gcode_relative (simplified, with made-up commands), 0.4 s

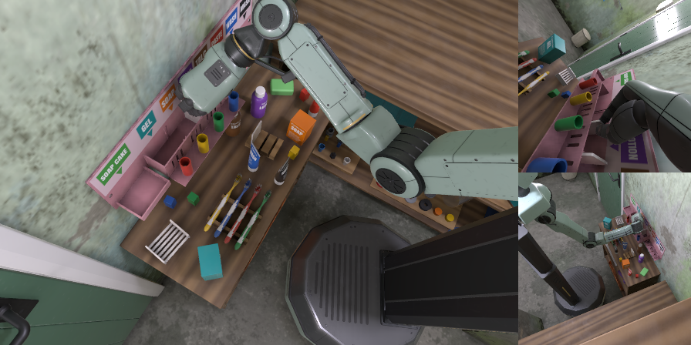R 643 -243 984, 44 -15 -89, 50 86 11, 0, tips 20 43 149, 22 62 150, 8 54 76, -13 52 67. Camera 504 155 1654, -3 -37 -93, -99 -11 7

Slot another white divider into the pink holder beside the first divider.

G91 G1 X-5.5 Y5.2 Z22.9
M100 (thumb) -1.1 -4.0 1.0
M100 (index) 0.0 2.2 0.1
